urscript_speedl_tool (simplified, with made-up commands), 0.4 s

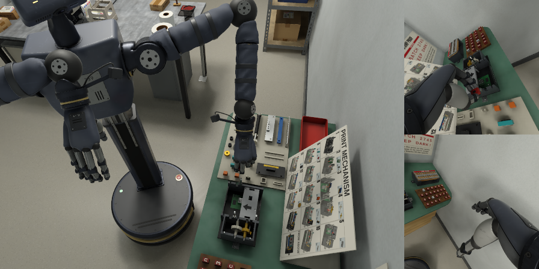R -284 544 374, 0 100 0, 22 0 -98, 96, tips 15 -12 123, 21 106 124, 4 106 125, -13 107 122, -28 104 102. L 70 879 529, -1 100 -6, 6 6 100, 10, tips 15 -33 124, 25 -57 126, 6 -58 125, -10 -43 56, -22 -41 51. Base. Camera 1020, -6 79 62, 100 8 0

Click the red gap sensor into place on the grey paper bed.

right: speedl(in_tool([0.000, 0.000, 0.000, 0.00, 0.00, 0.00]), a=5)
right: rq_move(0)
right: set_thumb([0.000, 0.000, 0.000])
right: set_index([0.000, 0.000, 0.000])
right: set_middle([0.000, 0.000, 0.000])
right: set_ring([0.000, 0.000, 0.000])
right: set_little([0.000, 0.000, 0.000])
left: speedl(in_tool([-0.012, -0.029, -0.006, 0.00, -0.03, -0.47]), a=5)
left: rq_move(255)
left: set_thumb([0.000, 0.000, 0.000])
left: set_index([0.000, 0.000, 0.000])
left: set_middle([0.000, 0.000, 0.000])
left: set_ring([0.000, 0.000, 0.000])
left: set_little([0.000, 0.000, 0.000])
set_base([0.000, 0.000, 0.000])
